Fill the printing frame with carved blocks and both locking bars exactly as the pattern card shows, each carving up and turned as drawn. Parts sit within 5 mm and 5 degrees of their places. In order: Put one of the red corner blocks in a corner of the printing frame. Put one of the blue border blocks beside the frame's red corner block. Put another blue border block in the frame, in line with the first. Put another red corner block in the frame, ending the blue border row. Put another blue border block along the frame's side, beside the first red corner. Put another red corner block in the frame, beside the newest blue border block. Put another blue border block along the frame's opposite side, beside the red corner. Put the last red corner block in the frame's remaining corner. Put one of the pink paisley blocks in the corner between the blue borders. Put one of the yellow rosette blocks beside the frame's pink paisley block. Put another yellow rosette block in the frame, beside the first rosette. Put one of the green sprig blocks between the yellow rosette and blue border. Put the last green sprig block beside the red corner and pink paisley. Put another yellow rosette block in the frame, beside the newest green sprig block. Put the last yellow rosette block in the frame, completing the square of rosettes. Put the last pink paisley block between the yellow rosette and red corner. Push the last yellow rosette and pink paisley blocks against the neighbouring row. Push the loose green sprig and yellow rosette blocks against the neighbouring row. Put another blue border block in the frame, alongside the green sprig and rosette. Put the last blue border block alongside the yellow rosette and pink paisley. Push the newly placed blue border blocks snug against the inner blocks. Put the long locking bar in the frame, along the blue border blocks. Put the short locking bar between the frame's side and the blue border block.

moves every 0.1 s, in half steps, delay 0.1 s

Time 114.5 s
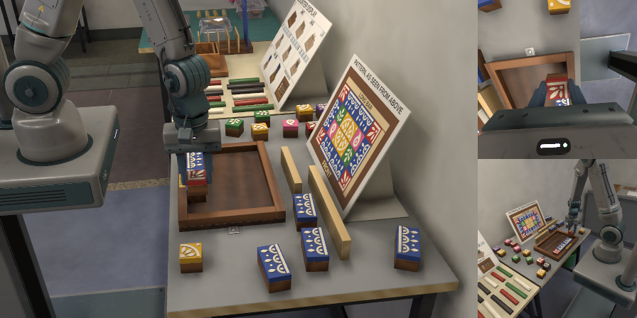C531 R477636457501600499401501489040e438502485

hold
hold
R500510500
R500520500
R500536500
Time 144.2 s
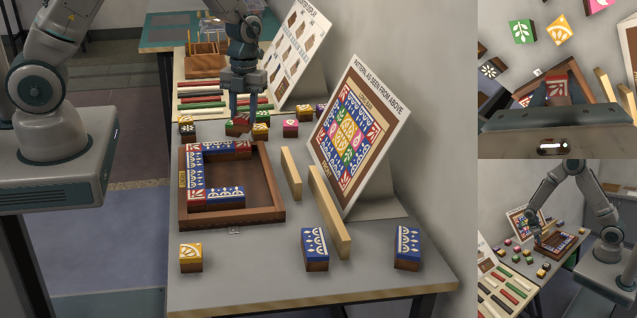C531 R499634521497600491589499455040e448509498

R477502398500562503500
R493504388500562500500
R508504380500560500500
R523504372500560500500
R537504368500560500500
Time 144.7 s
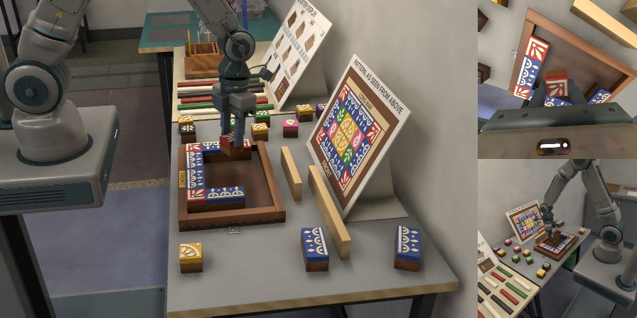C531 R496635493492600495553500415040e447507487

R547504372499556502500
R551502383499548502500
R542502415498534499500
R527502447498520499500
R513500479498508499500
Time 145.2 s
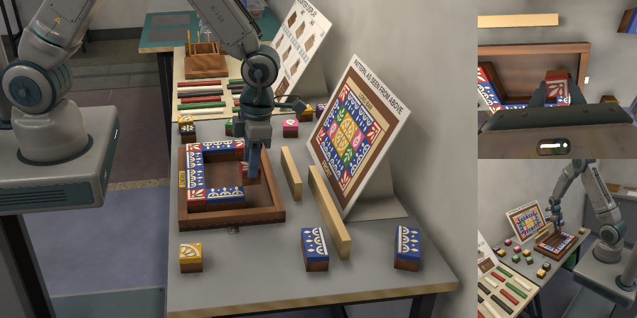C531 R507636464491600498514500401040e454513477

hold
hold
R499500502500500500500
hold
hold
R500508500
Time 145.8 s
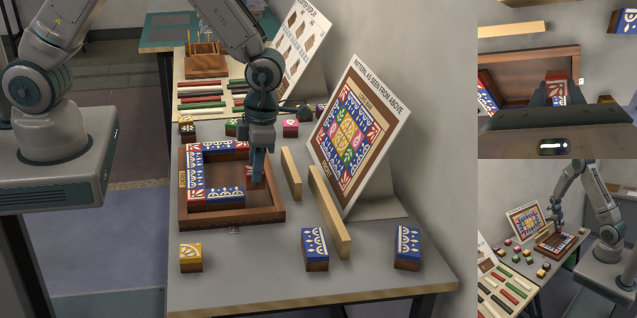C531 R508636463491600498512499401040e454513477

R500520500
R500536500
R500546500
R500548500
R500542500
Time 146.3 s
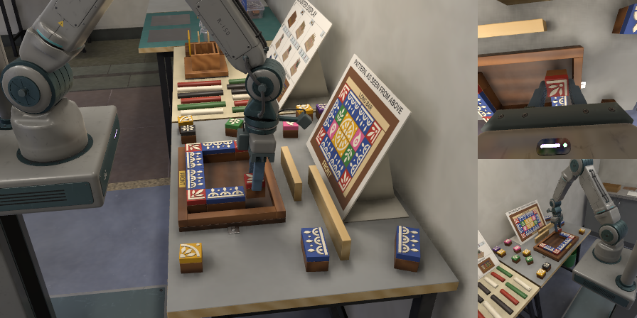C531 R508643463490600498512499401040e459518476

R497528500
R496514499
hold
R498502499500500500515
R500500500500500500505
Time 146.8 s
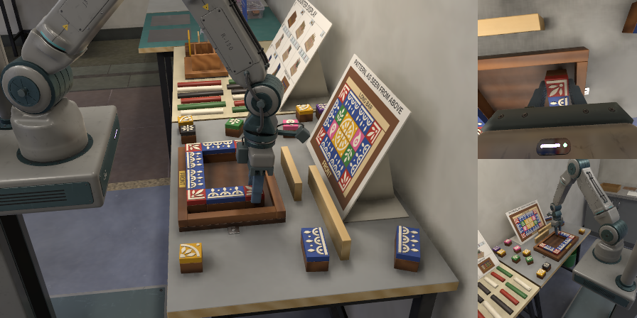C531 R507649463491600498512499401040e461520475

hold
R500500500
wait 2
R500488500
R500474500
R500462503
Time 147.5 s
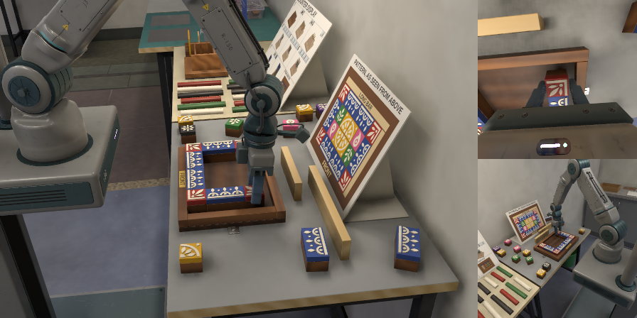C531 R507647463491600498512499401045e460518476

R502458510
R510468532501502498500
R520482557501504498507
R530496589501504498500
R536500612500506497500
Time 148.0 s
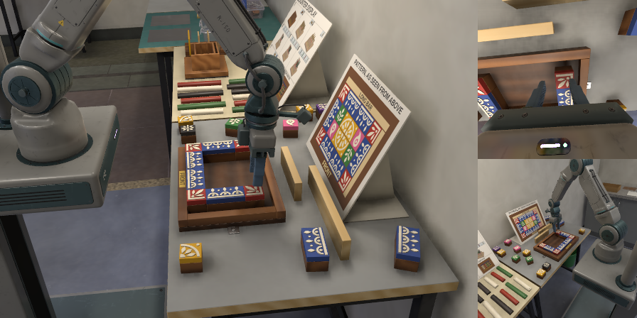C531 R510640471492600499510500401052e457515481

R539500626501506496500
R543500629501506496500
R543500629501506496500
R540500629500506494500
R541500630500506494500
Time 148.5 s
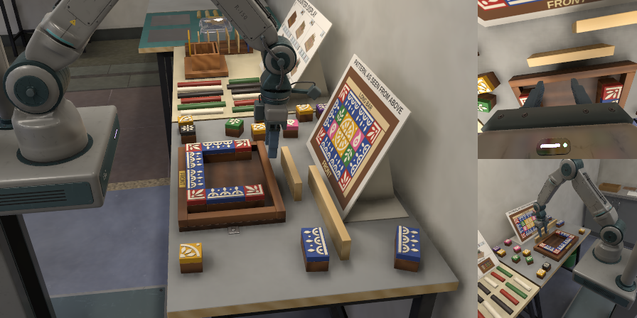C531 R520640503495600500505500400052e461520498

R541500627501506496500
R544502627501506496500
R542504626501506496500
R538506619501506496500
R532508601501506496500
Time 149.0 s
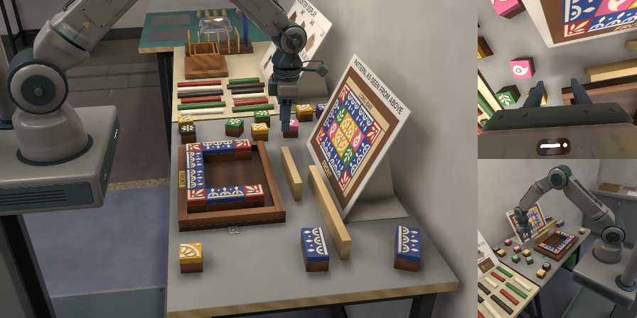C531 R530640536498600500500500400052e465530515

R524506571
R515504541500502497500
R507502516
hold
hold
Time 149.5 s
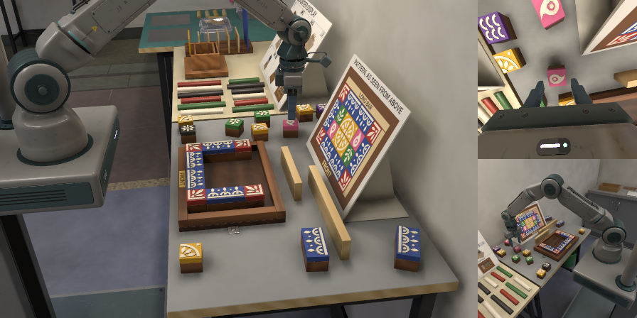C531 R535642549501600500497500400052e466535521

R500518500
R500538500
R500548500
R500542500
R498528499
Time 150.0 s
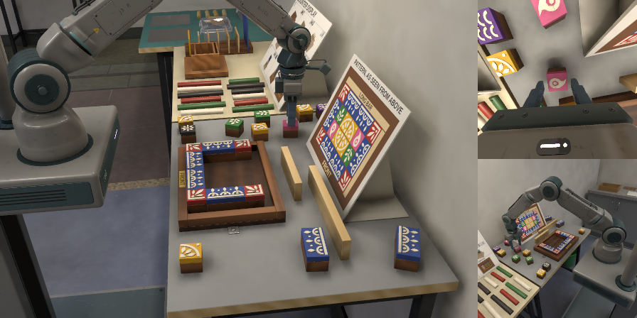C531 R535649549501600500497500400052e469540522

hold
R500502500
R500500500
R500500500500500500460
R500500500500500500460
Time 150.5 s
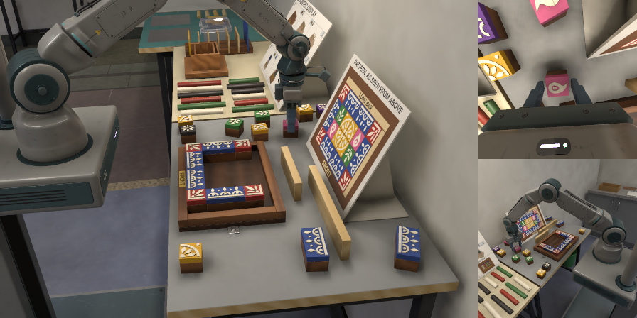C531 R535652549501600500497500400051e469540522

R501500498500500500460
R500500500500500500490
R500500500500500500490
R500500500500500500490
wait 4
R498484499
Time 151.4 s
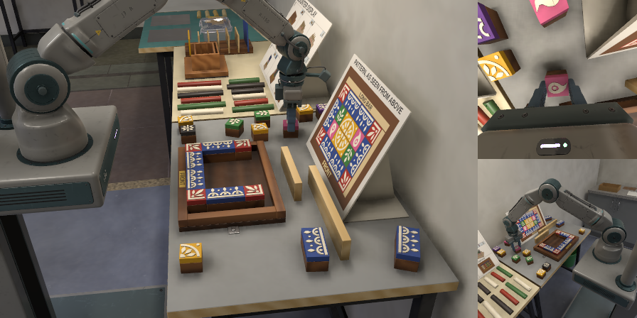C531 R535652549501600500497500400040e469541522

R495468496500502500500
R483452483501514498500
R466446469500528500500
R445448448500546500500
R428454433502560501500
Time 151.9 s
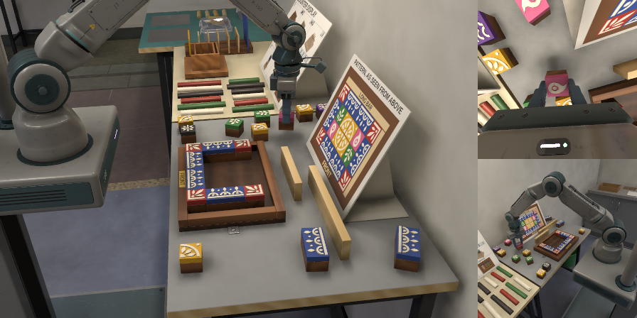C531 R529641543501600500479500402040e462529519

R416462420502570501500
R411468416499572502500
R411480416499574502500
R411490416499574502500
R411500413500574503500
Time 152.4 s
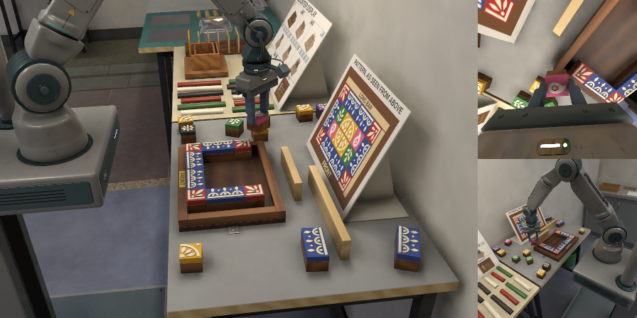C531 R507634522501600500425501434040e446512512

R411504416500574503500
R419506423499568502500
R430504434499560502500
R450504454499542502500
R471504472500524500500
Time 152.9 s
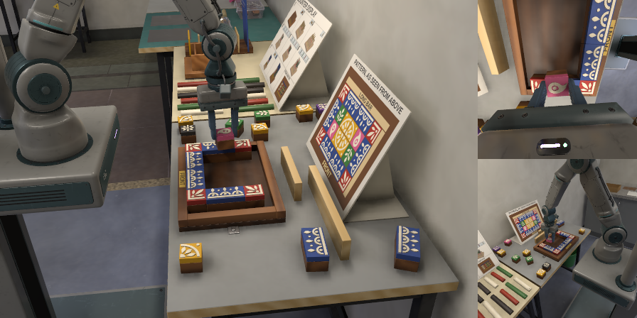C531 R488635504500600500401500484040e437505507

R489502488500510500500
R495500496
hold
hold
R500508500
R501520498
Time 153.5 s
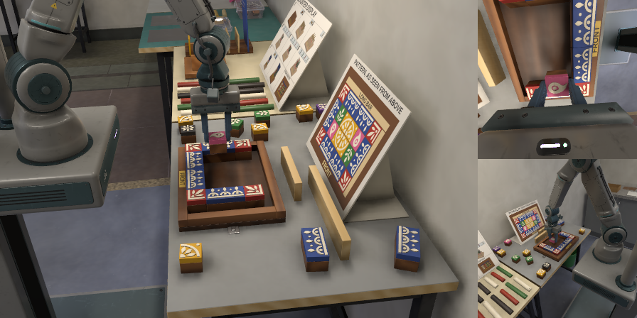C531 R486636503500600500401500488040e437505507

R500536500500498500500
R500546500
R500548500
R500542500
R500528503
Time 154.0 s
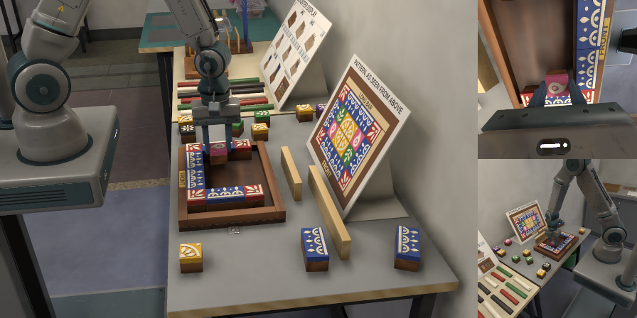C531 R486646503500600500401500487040e445510508

R500514503
R500504503
R499502502500500500514
R500502500500500500505
hold
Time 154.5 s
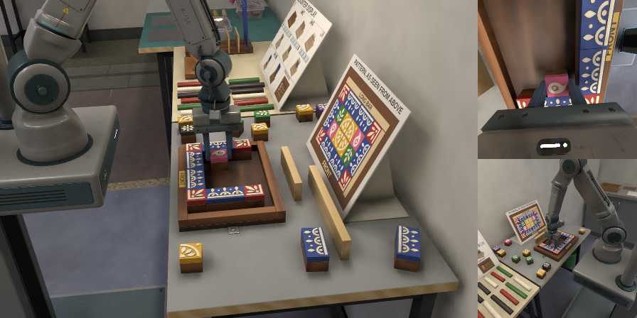C531 R486649503500600500401500487052e447511508

hold
hold
hold
R500488500
R498474499
R497462497
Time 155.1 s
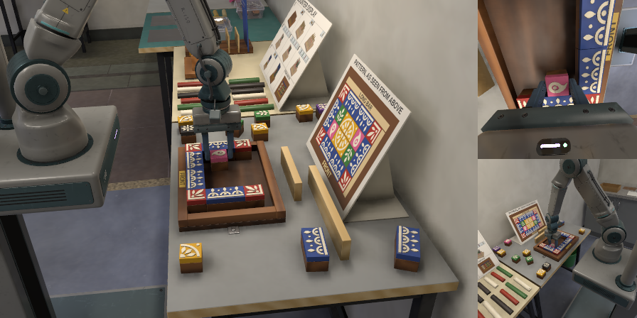C531 R486647503500600500401500487045e445510508

R498458490500496500500
R496468470500484500500
R493484444500470500507
R490494413500456500500
R489498390500444500500
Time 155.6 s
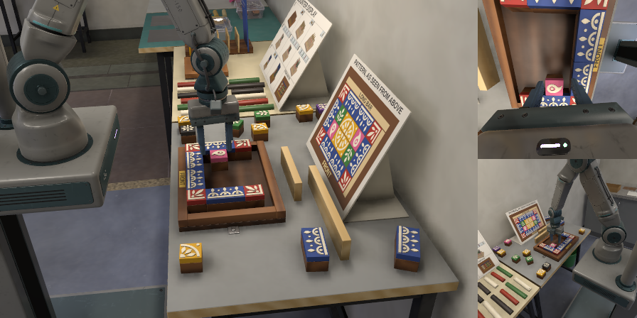C531 R485640493501600500405501468052e441505500

R486500378500438500500
R485500374500434500500
R486500375498434499500
R486500375498434499500
R486500375499434502500
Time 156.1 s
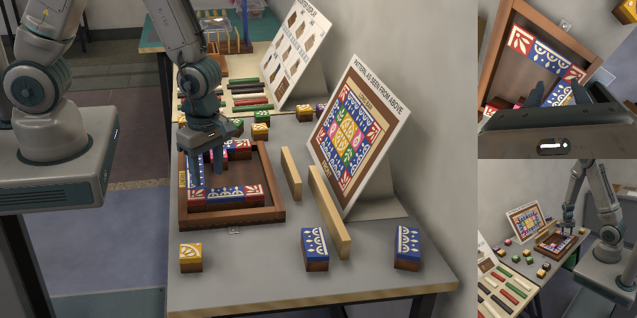C531 R481640461501600500437501422052e441504478

R486500372499434502500
R485502374500436500500
R485504376500436500500
R485506385498440499500
R488506400498448499500
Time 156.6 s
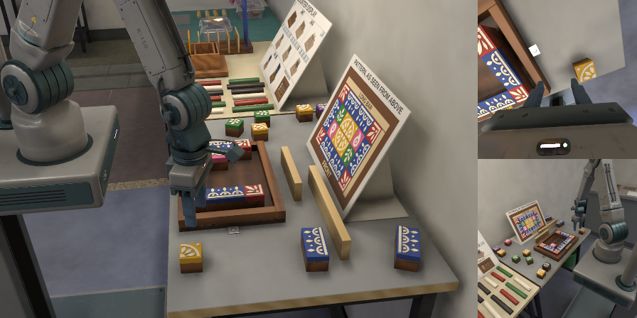C531 R478641429500600500489500401052e439508456

R492506430498462499500
R495504459500478500500
R499502483499490502500
R500500494
hold
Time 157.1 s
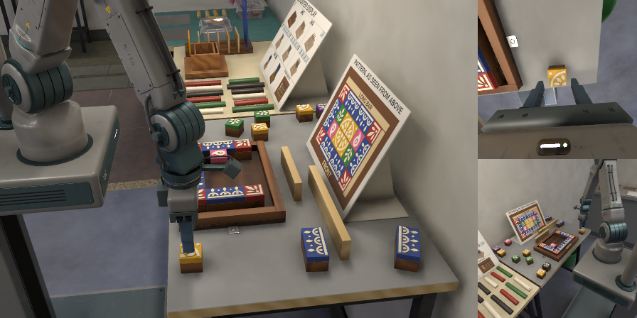C531 R476642418500600500508500400052e438510449

hold
R500520500
R500538500
R500548500
R500542500
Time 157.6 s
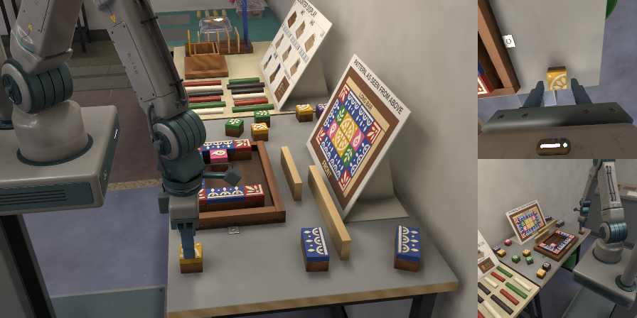C531 R476648418500600500508500400052e441513447

R500528500
R500512500
R500502500
hold
R500500500501500498460
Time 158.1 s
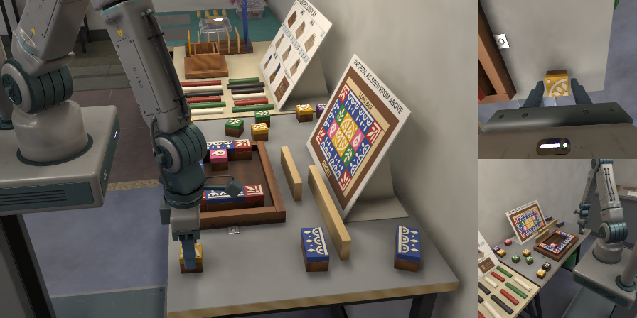C531 R476652419500600499508499400052e443515445

R500500500501500498460
R500500500500500500460
R502500501500500500490
R502500501500500500490
R500500500500500500490
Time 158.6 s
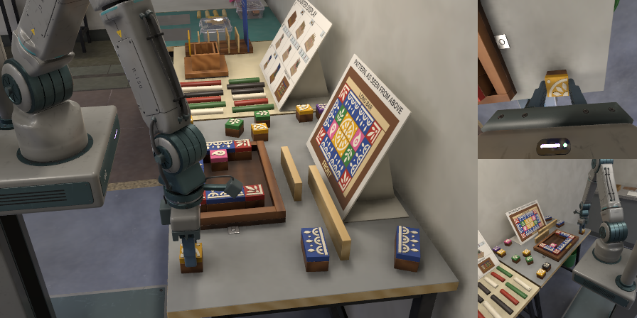C531 R476652419501600500508500400040e443515444

hold
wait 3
R499484502
R500468506500496500500
R503452524500484500500
R508448549500468500500
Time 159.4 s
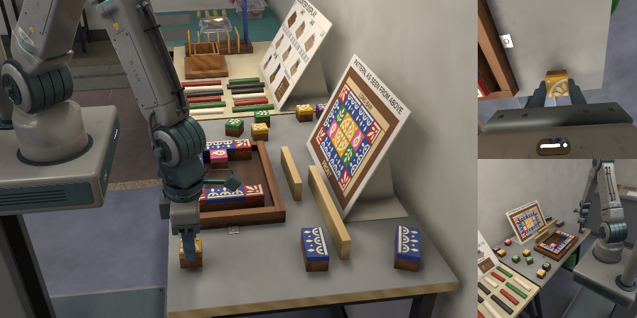C531 R477646420501600500512500401040e440512448

R513450583500448500500
R516456611500432500500
R518462626500422500500
R520468630500418500500
R519480632500416500500
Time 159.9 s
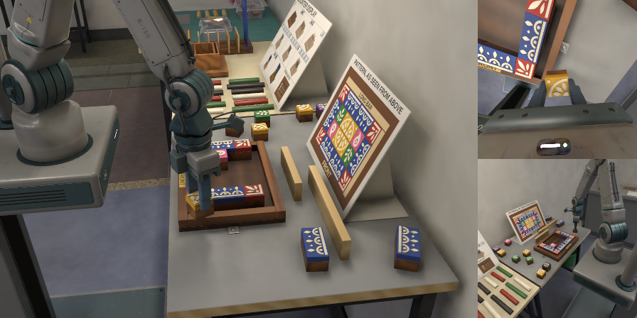C531 R481635448501600499565499424040e434503462

R520490633500416500500
R520500633502416501500
R521504632502416501500
R519506622500422500500
R517506607501434498500
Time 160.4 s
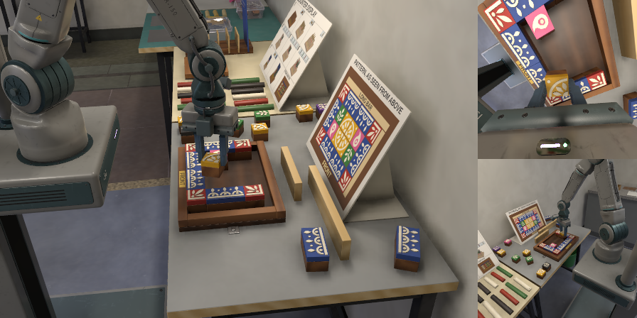C531 R486635481500600499599500488040e437503472

R510504574501454498500
R506504542502472501500
R503500518
R500500506500496500500
R500500500501500498500
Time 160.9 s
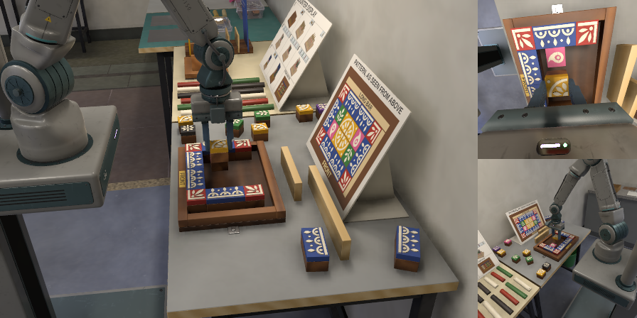C531 R488636492500600500599500512040e440504474

hold
hold
R500508500
R500520500
R500536500
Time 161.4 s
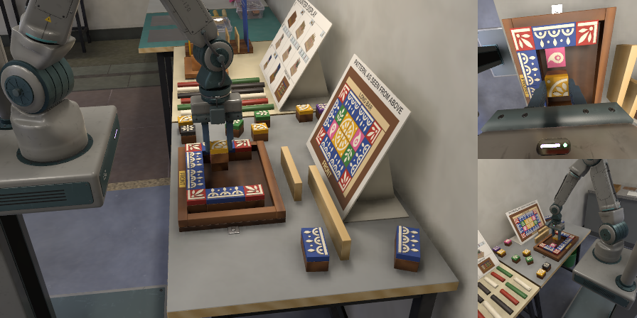C531 R487638492501600501599499512040e442505474

R500546500
R500548500
R500542500
R499528502
R499514504
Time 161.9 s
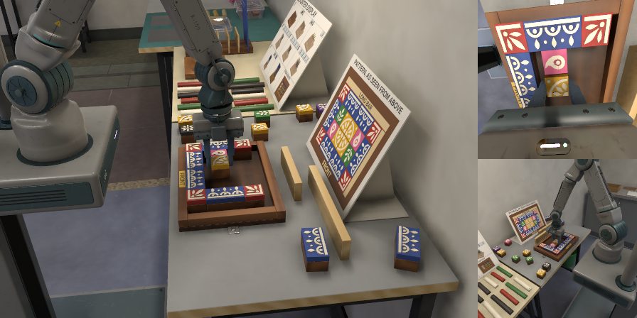C531 R487648492501600501599499512040e451511476

R500504503
R502502501500500500514
R500502500500500500505
hold
hold
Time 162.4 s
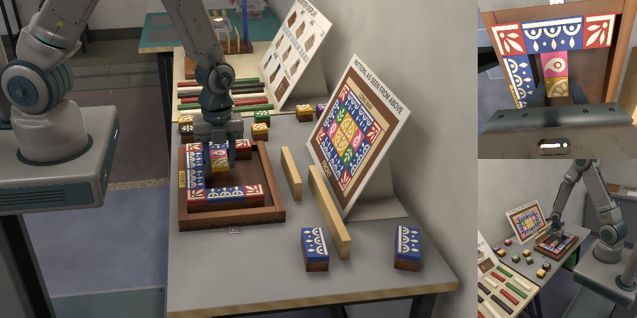C531 R487649493501600500599499512045e452511476

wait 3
R500486500
R500474500
R499462502500502500500
R496460507500506500500
R488468529500518500500
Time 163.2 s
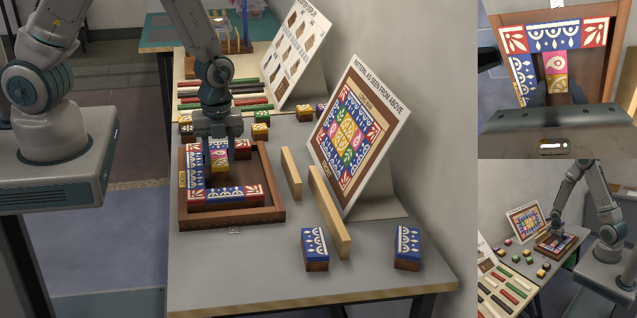C531 R487643493501600500599499511045e446507476

R479484553500532500507
R467494582500550500500
R460498602500566500500
R452500614500572500500
R451500619500574500500
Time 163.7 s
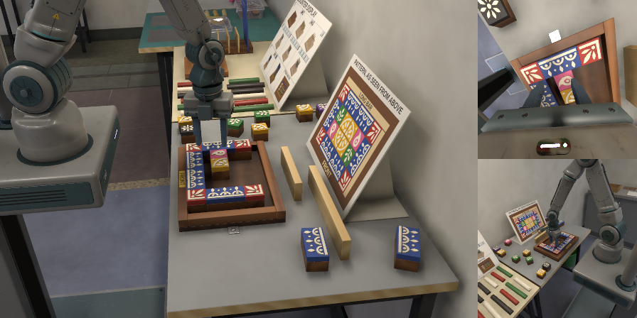C531 R480640512501600500596499471052e441504492

R451500619502576501500
R452500617502576501500
R451502616502574501500
R451504616500574500500
R454506608500568500500
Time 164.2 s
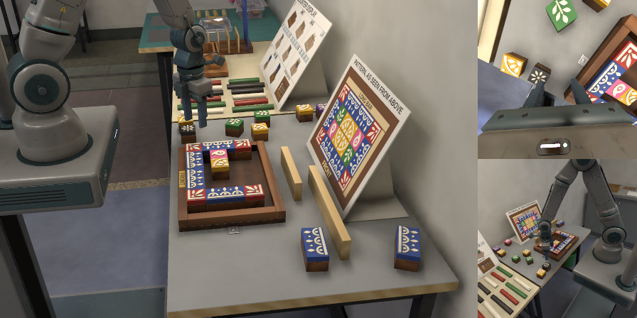C531 R467640542501600500558500419052e434505514

R461506595500560500500
R472506566502542501500
R483504538502526501500
R493502515
hold
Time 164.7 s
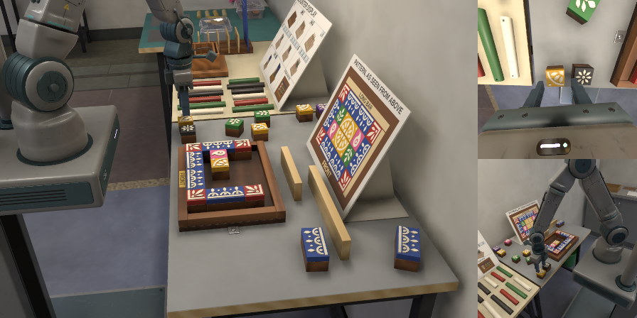C531 R460642560500600500522500402052e429508524

R500500500500500500500
hold
hold
R500520500
R500538500
R500548500
